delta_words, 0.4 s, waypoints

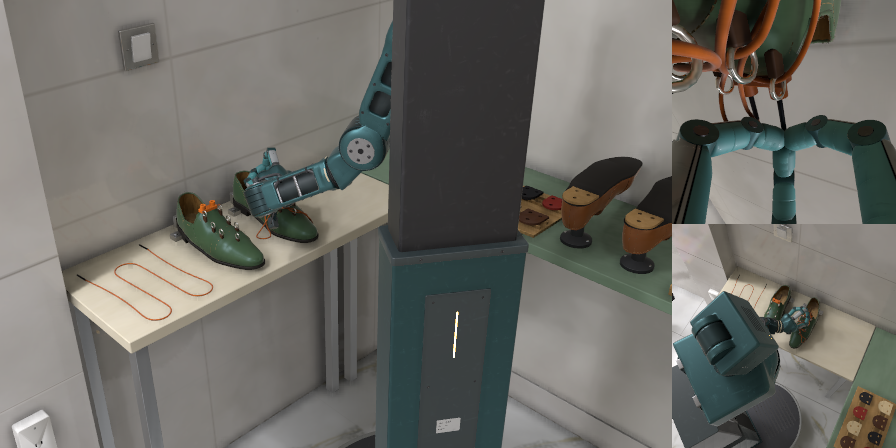R -175 787 1680, -30 -4 95, -75 -61 -26, 0, tips 0 -8 137, 7 4 137, -7 4 136. Base. Camera 934, -1 49 87, 100 1 0

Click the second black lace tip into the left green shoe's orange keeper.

R down 2 tipaway 0 open 1t500504497i494497496m503498497 B500500500
